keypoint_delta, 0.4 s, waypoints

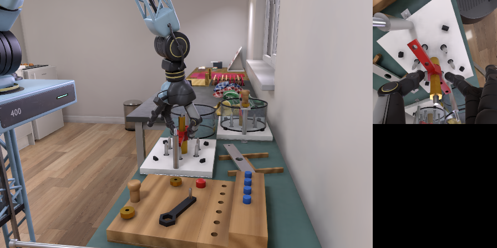R -18 300 925, 9 98 18, -77 -5 64, 48, tips 0 -37 176, 30 118 163, 0 34 178, -30 116 164. Camera 406, 0 29 96, 100 1 0

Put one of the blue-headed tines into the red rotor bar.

R500486500497500503504500497t500500500i500506495m500500500r500509493
